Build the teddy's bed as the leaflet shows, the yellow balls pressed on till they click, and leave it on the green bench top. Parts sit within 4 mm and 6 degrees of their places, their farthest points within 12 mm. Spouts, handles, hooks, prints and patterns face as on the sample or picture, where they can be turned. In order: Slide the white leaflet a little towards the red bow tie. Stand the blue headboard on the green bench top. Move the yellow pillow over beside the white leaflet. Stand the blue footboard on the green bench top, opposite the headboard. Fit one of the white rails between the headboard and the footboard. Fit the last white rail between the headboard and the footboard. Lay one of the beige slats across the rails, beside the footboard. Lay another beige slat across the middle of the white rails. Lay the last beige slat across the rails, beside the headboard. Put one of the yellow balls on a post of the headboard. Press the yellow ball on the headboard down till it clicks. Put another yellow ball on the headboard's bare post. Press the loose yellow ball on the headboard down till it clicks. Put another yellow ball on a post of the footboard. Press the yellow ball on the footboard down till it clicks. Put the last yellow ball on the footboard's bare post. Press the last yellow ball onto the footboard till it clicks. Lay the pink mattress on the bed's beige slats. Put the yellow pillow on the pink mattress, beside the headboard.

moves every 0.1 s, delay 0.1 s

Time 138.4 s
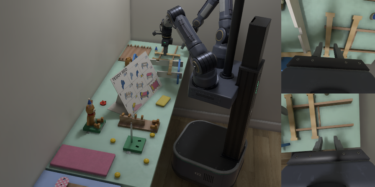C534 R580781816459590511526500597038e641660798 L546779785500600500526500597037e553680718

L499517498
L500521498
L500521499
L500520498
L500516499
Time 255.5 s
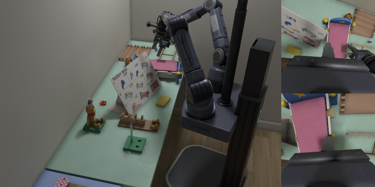C534 R531771762466594493516513598000e611674740 L520734720468593517516488598000e546661634

R507491446501503495540 L468496476498499500500
R508494441501503495540 L459497469497499500500
R507497438501504494540 L454498464497500501500
R506499437501505494540 L452499463497500501500
R505500435500505494540 L449503461497500501500e478500479
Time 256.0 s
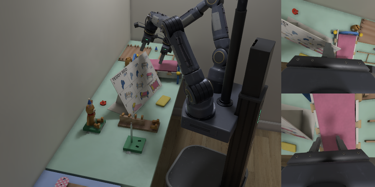C534 R535768731474597497523510597060e609661726 L499732705467594512515493599000e539659625

R504502438500506494540e482491480 L451508462497500501500e478503481
R502504436500507493529e476494480 L451512462497500501500
R501505436500507493500 L453513464498500500500
R500505436500507493500 L457513467498500500500
R500504436500507493500 L465512471498500501500
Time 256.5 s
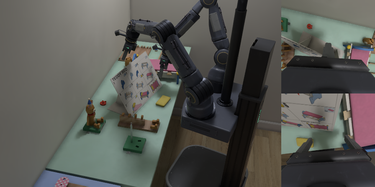C534 R536770697486599500535505593110e598655713 L472738685467594507515498599000e528660615

R499503436500507493500 L476509480
R499504437499508494500 L486505488499500501500
R499506445499507495500 L494501495
R499509455499505495500
R500511471499503497500
